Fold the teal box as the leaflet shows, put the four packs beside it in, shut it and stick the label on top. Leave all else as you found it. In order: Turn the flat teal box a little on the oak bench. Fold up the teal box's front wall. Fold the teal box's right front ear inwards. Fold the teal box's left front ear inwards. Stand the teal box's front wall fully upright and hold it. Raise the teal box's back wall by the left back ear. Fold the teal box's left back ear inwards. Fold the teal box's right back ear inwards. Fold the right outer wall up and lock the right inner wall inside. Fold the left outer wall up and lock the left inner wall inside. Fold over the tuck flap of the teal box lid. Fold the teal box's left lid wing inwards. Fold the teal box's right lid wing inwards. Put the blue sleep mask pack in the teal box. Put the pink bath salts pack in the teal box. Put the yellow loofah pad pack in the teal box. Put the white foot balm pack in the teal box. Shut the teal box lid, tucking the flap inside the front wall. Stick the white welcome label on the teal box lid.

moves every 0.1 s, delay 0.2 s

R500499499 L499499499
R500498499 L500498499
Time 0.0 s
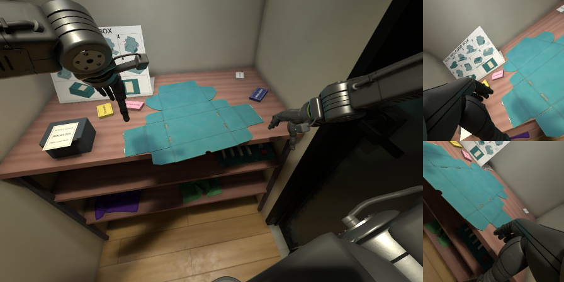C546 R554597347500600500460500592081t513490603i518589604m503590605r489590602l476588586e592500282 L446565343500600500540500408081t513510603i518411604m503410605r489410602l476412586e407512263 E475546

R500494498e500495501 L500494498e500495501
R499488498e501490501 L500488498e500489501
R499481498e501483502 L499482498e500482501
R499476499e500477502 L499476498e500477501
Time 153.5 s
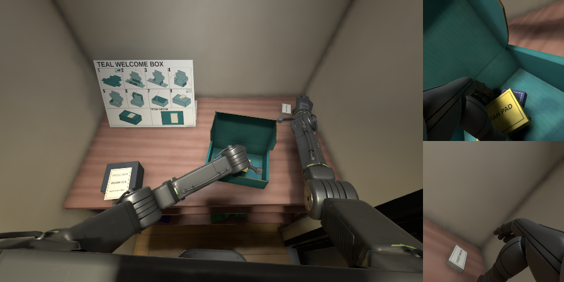C555 R597645395522581555531441575081t512490603i518589604m503589606r490590602l477585587e569608281 L528661338500600500469500405076t513508604i518420606m503419605r489418603l477422590e453616280 E503554

hold
hold
hold
L499492499
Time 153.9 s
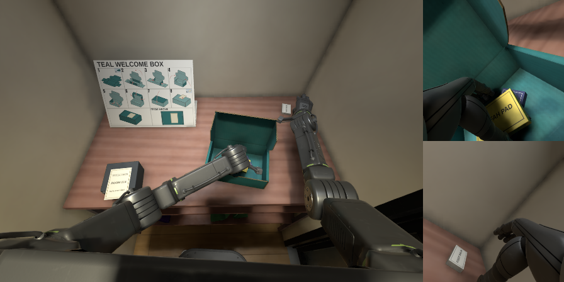C555 R597645395522581555531441575081t512490603i518589604m503589606r490590602l477585587e569608281 L528661338500600500469500405078t513506605i518415606m503415605r489415602l477416588e453616280 E503554

L499478499e498495508
L498467498503501499500
L495463495510502497500
L490466490515503495500
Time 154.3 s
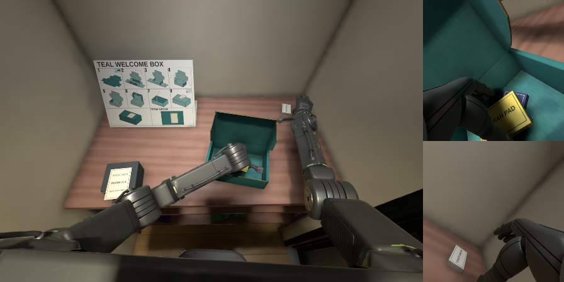C555 R597645395522581555531441575081t512490603i518589604m503589606r490590602l477585587e569608281 L528657338500600500469500405078t513506605i518415606m503415605r489415602l477416588e453616280 E503554

L484471484518504494500
L478476480519504493500
L475481477519504493500
L467487475516503495500e454505476
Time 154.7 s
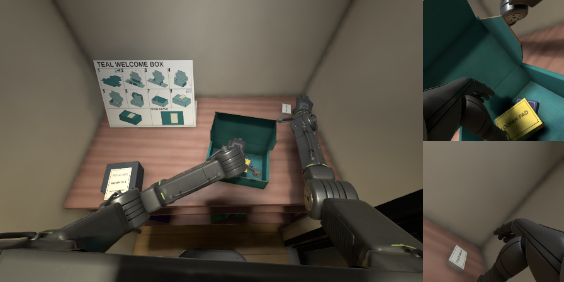C555 R597645395522581555531441575081t512490603i518589604m503589606r490590602l477585587e569608281 L526647335505599514467515407078t513506605i518415606m503415605r489415602l477415588e445617279 E503554

L456493476511501497500e449500476
L446498480507497498500e446496475
L439500487506493498500
L437501496507490498500
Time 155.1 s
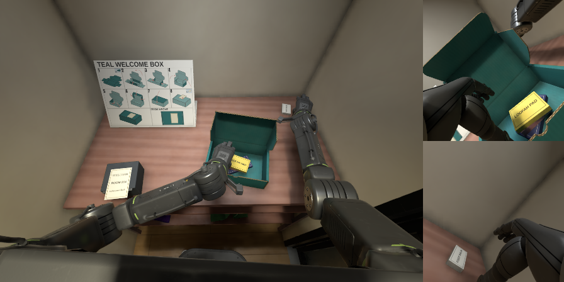C555 R597645395522581555531441575081t512490603i518589604m503589606r490590602l477585587e569608281 L513641328513593534466536413078t513506605i518415606m503415605r489415602l477415588e429619271 E503554

L437501506507489498500
L438502513508488499500e460484481
L438502517508488499500e464483484
L450501514507490499500e473486488
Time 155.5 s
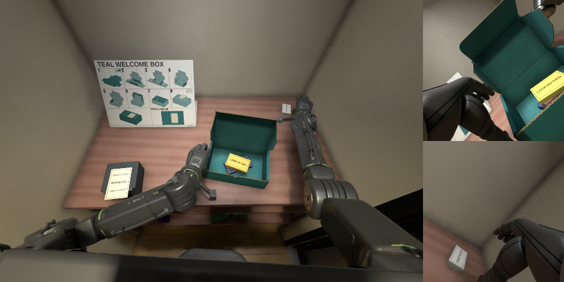C555 R597644395522581555531441575081t512490603i518589604m503589606r490590602l477585587e569608281 L492641328512590542476544413078t513506605i518415606m503415605r489415602l477415588e412617262 E503554

L469500508
hold
hold
hold
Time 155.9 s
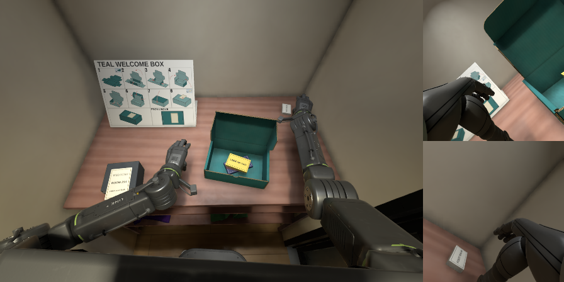C555 R597644395522581555531441575081t512490603i518589604m503589606r490590602l477585587e569608281 L477642333508587549486550414078t513506605i518415606m503415605r489415602l477415588e402611258 E503554

hold
L501500500
R502499498 L501500500 B500500502
R503499497 L502500500 B500499503
R505499496500501500500 L502500500500501500500 B499498504
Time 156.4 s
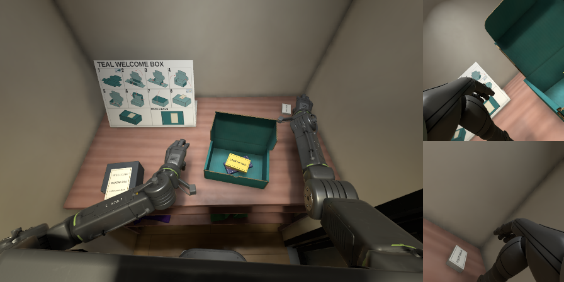C555 R597644395522581555531441575081t512490603i518589604m503589606r490590602l477585587e569608281 L476642334508587549486550415078t513506605i518415606m503415605r489415602l477415588e401611258 E503554

R506499495 L503499501 B499498505
R508498494500502500500 L504499501500502500500 B499498507
R508498494500502500500 L504499502500502500500 B499498508
R509498494500502500500 L505500503500502500500 B499497509
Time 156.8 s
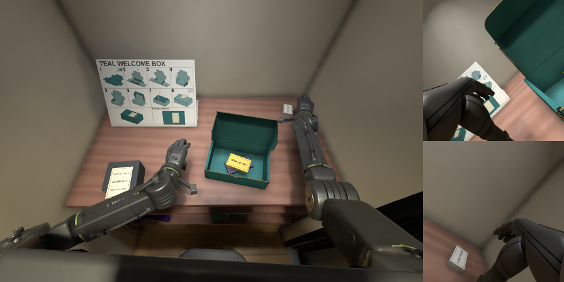C555 R598645394523581554531441575081t512490603i518589604m503589606r490590602l477585587e570608280 L477642334508587549486550415078t513506605i518415606m503415605r489415602l477415588e402611258 E503554

R511499492500503500500 L506499503500503500500 B499497510
R513500491500503500500 L507499503500503500500 B498496511
R514500490500503500500 L508499503500503500500 B498496512
R514498490500503500500e508502494 L508499503500503500500 B498496513
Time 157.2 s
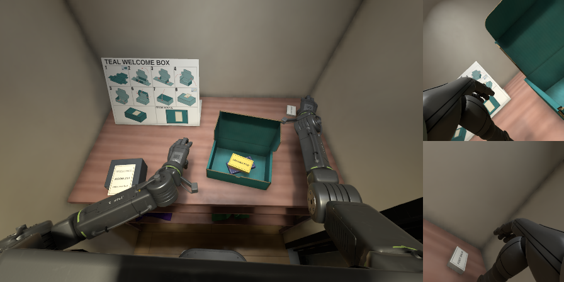C555 R602644392524581554533441574081t512490603i518589604m503589606r490590602l477585587e571609279 L479642335509587549483550415078t513506605i518415606m503415605r489415602l477415588e403612259 E503554

R515498489500504500500e508502494 L509499504500503500500 B498496514
R516499488500504499500 L508500505500504500500 B498495515
R517499487500504500500 L509500505501504500500 B498495516
R519499486500504500500 L510499505501504500500 B498495517
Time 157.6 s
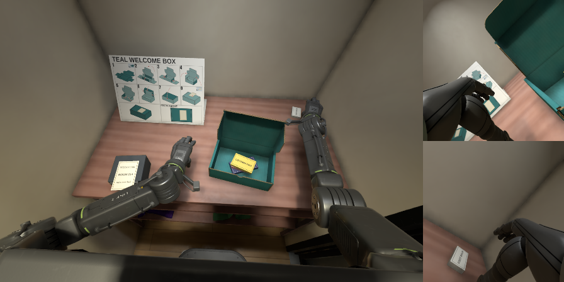C555 R607644389526581553536441572081t512490603i518589604m503589606r490590602l477585587e573610276 L482642337511587548480550415078t513506605i518415606m503415605r489415602l477415588e404612261 E503554

R519499485500504500500 L511499505500505500500 B497494518
R519499485500505500500 L512499505500505499500 B497494519
R520499484501505500500 L513499505500505499500 B497494520
R521499483500505500500 L513499505500505500500 B497494520
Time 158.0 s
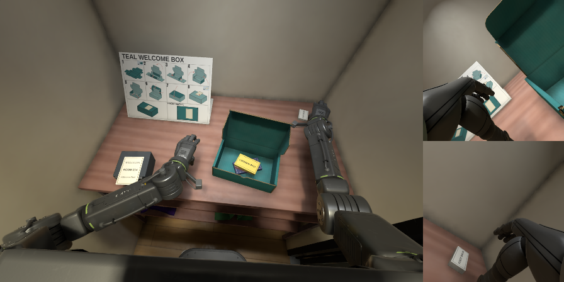C555 R612645385528581551539441571081t512490603i518589604m503589606r490590602l477585587e576612273 L485642338513587548477550417078t513506605i518415606m503415605r489415602l477415588e406612263 E503554

R521499482500505500500 L513500506500505500500 B497493521
R521499481500506500500 L514499505500505500500 B497493522
R521499480500506499500 L514499505500506500500 B497493522
R522499479500506499500 L514499505500506500500 B497493522
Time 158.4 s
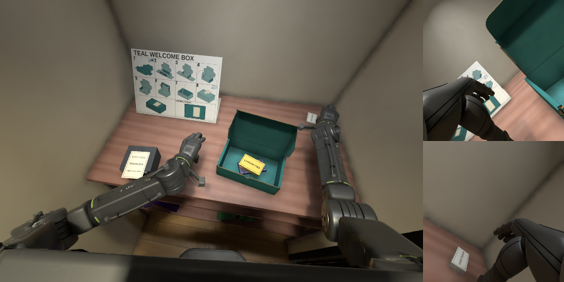C555 R620645379531581549544441568081t512490603i518589604m503589606r490590602l477585587e578613269 L490642341517587547471550418078t513506605i518415606m503415605r489415602l477415588e408612267 E503554

R522498479500506499500 L515499505500506500500 B497493523
R522499478500506500500 L515500505500506500500e507497513 B497492524
R522499478500506500500 L516499504500506499500e507497514 B497492524
R522500476500506500500 L516499504500506500500 B497492524
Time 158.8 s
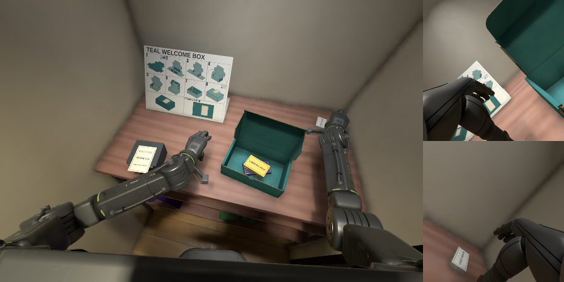C555 R627644372535581547548441565081t512490603i518589604m503589606r490590602l477585587e580615264 L495642343519587546465550420078t513506605i518415606m503415605r489415602l477415588e410612270 E503554

R522499476500506500500 L517499504500506500500 B497493524
R520499475500506500500 L516499504500506500500 B496492525
R520499475500506500500e507502485 L516499503500506500500 B496492525
R520499474500506500500e507502485 L516499503500506500500 B497492525
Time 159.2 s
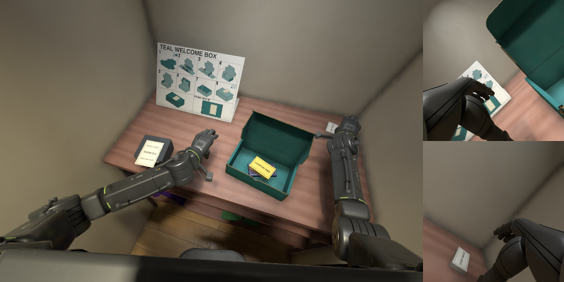C555 R635644364539581544553441561081t512490603i518589604m503589606r490590602l477585587e582616259 L501642344523587544460550423078t513506605i518415606m503415605r489415602l477415588e413611275 E503554

R521499474500507500500e506502485 L517499503500506500500 B497492524
R519499474500507500500 L517500503500507499500 B496492524
R519499474500507500500 L516499503500507499500 B496493525
R518498472500506499500 L516499501500506499500 B497493525
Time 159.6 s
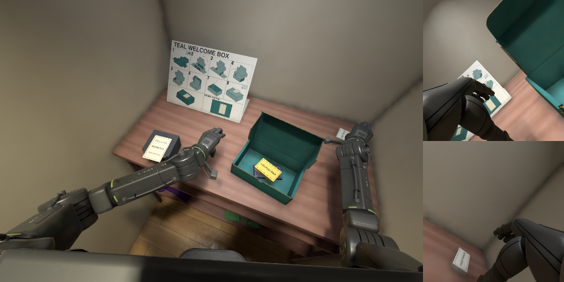C555 R641644357541581542556441558081t512490603i518589604m503589606r490590602l477585587e584617254 L506642346525587543455550426078t513506605i518415606m503415605r489415602l477415588e416611278 E503554

R517498473500506499500 L516499501500506500500 B497492524
R517499473500506500500 L516500501500506500500 B497492524
R517500474500506500500 L517499501501506500500 B497493523
R515499474500506500500 L516499501500506500500 B497493523
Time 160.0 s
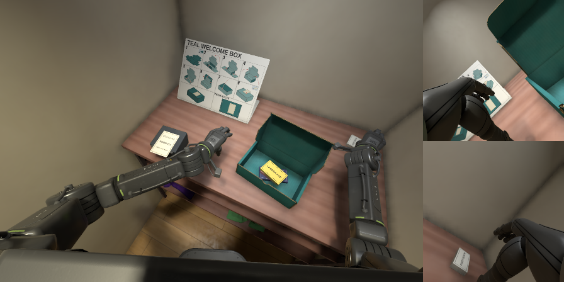C555 R649644346545581538561441553081t512490603i518589604m503589606r490590602l477585587e585618248 L513642347530587540449550430078t513506605i518415606m503415605r489415602l477415588e420610282 E503554

R513498474500506500500 L515499500500506500500 B497493523
R513498474500506500500 L515498500500506500500 B497493522
R513499474500506500500 L514499500500505500500 B497493521
R512500474500505499500 L514499500500505500500 B497493521
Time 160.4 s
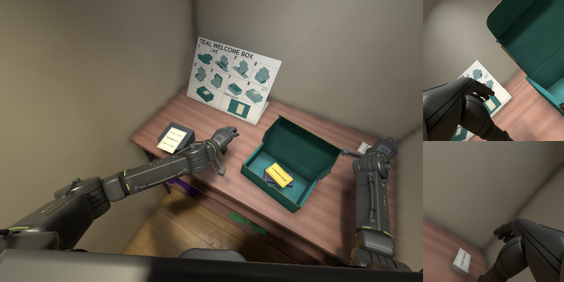C555 R654644337547581535565441548081t512490603i518589604m503589606r490590602l477585587e585619242 L519642347532587538444550434078t513506605i518415606m503415605r489415602l477415588e423609285 E503554

R511499475500505499500e502500486 L514499499500505500500 B497493520
R510499476500505499500 L513499499500505499500 B497494519
R510498477500505500500 L512499498500505499500 B497494519
R509499478500505500500 L512500498500505500500 B498494518
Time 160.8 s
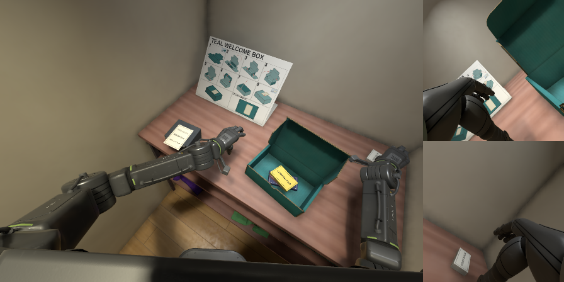C555 R659645328549581532568441544081t512490603i518589604m503589606r490590602l477585587e585620237 L525642347534587536440550438078t513506605i518415606m503415605r489415602l477415588e426608288 E503554

R508499479500505500500 L511499498500504500500 B498495517
R508500480500504500500 L511499499500504500500 B498495516
R506498481500504500500 L510499499500504500500 B498495515
R506498481500504500500 L509499498500504500500 B498496514
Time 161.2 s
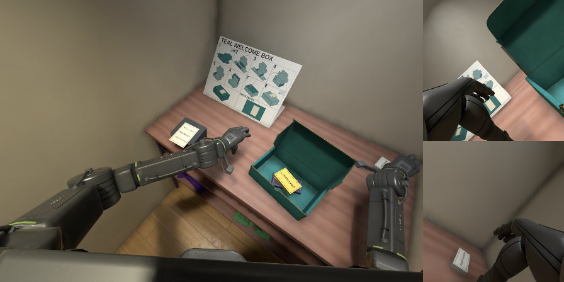C555 R662644321551581529570441540081t512490603i518589604m503589606r490590602l477585587e586620233 L529642347536587534437550441078t513506605i518415606m503415605r489415602l477415588e429607290 E503554

R505499482 L509499498501503500500 B498496514
R505499483500503500500 L507499498500503500500e505495507 B498496513
R504499485500503500500 L507499498500503500500e505495507 B498496511
R504499487500503500500 L506499498e505495506 B498497509
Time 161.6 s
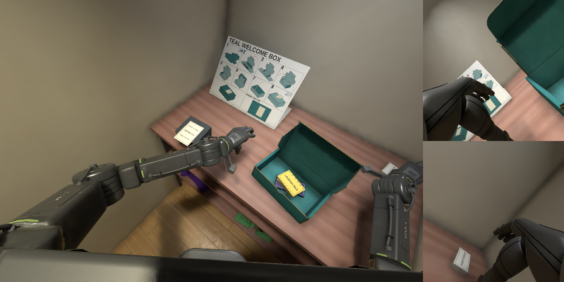C555 R664645314552581527572441537081t512490603i518589604m503589606r490590602l477585587e585620229 L533642346538587532434550444078t513506605i518415606m503415605r489415602l477415588e431606292 E503554

R503499488500503499500 L506499498500502499500 B499497509
R502499489 L505499498500502499500 B499498508
R501499491500502500500 L504500499500502500500 B499498507
R501499492 L502499499 B499498505
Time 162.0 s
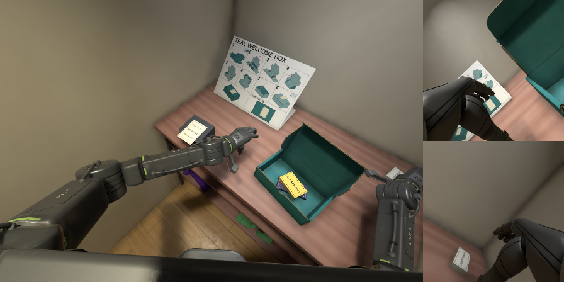C555 R666645309553581525573441534081t512490603i518589604m503589606r490590602l477585587e584620227 L535642346539587531432550446078t513506605i518415606m503415605r489415602l477415588e433604294 E503554

R501498493500501500500 L502499499500501500500 B500499504
R501499495 B500499503
hold
R499499498
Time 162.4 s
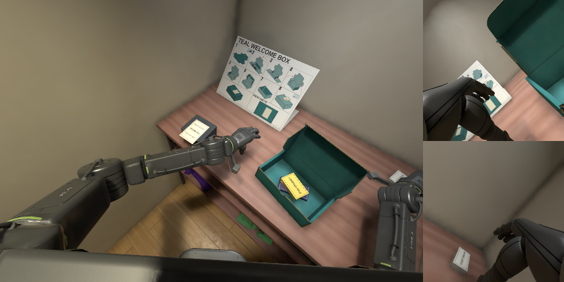C555 R667645307554581524574441533081t512490603i518589604m503589606r490590602l477585587e584620226 L537642346539587530431550447078t513506605i518415606m503415605r489415602l477415588e434604295 E503554

hold
L499499498
hold
hold
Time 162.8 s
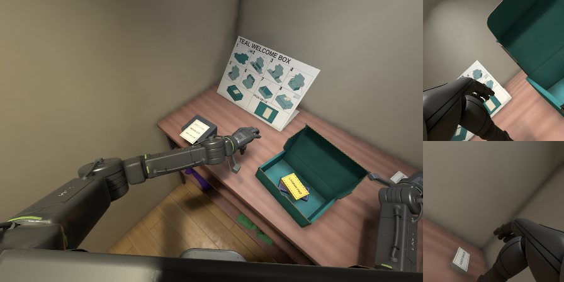C555 R667645306554581524574441533081t512490603i518589604m503589606r490590602l477585587e584620225 L537642346540587530431550447078t513506605i518415606m503415605r489415602l477415588e434604295 E503554

hold
R499498499 L499499499
Re502502500 Le500501502
Re503505499 L499498499e499503503
Re504509498 Le498505505
Re506511497 Le497507506
Re507514497 Le496509507
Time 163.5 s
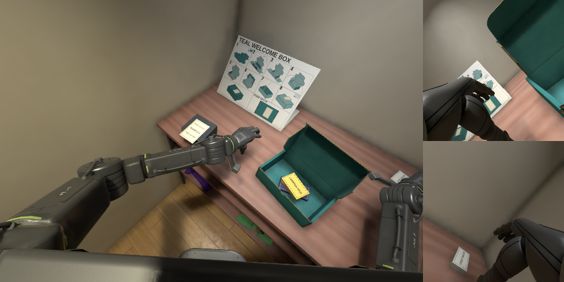C555 R667644306554581524574441533081t512490603i518589604m503589606r490590602l477585587e584620225 L537641346540587530431550447078t513506605i518415606m503415605r489415602l477415588e434603295 E503554

Re508516497 Le496510508
Re509518497 Le496511509
R499498499e509519497 Le496512509
Re510519497 Le496512510
